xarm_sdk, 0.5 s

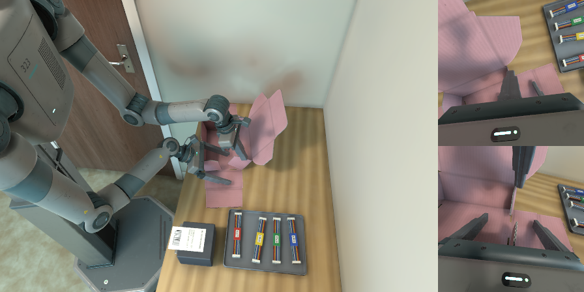R 564 30 800, 82 -6 -57, -8 -100 -1, 128. L 631 17 878, 34 -12 -94, -34 -94 0, 0. Base. Camera 512 -639 1794, 3 62 -78, 99 -11 -5
right.set_servo_cartesian([564.2, 29.8, 799.8, -179.0, -55.2, -5.6])
right.set_gripper_position(848)
left.set_servo_cartesian([630.6, 17.0, 878.5, -179.7, -20.8, -19.7])
left.set_gripper_position(0)
base.move(0.0, 0.0, 0.0)

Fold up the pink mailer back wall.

right.set_servo_cartesian([574.4, 25.3, 802.2, -180.0, -56.3, -5.5])
right.set_gripper_position(583)
left.set_servo_cartesian([595.4, 21.0, 859.8, -179.9, -22.6, -19.6])
base.move(-0.2, 0.1, 0.0)
